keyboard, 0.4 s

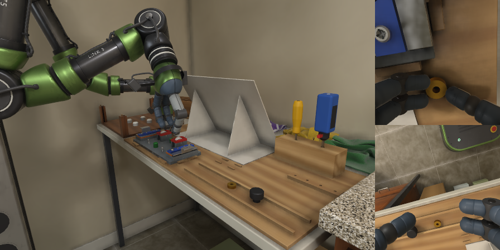R -45 173 561, 2 100 1, -41 0 91, 47, tips 0 -32 129, 12 31 130, -12 32 130. L -109 350 1108, -1 100 1, -34 -1 94, 17, tips 0 17 129, 12 -16 131, -12 -17 130. Base. Camera 366, -1 28 96, 100 5 0

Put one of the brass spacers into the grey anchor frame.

L> x17 thumb 0 -3 -2 index 0 3 -1 middle 0 3 -1
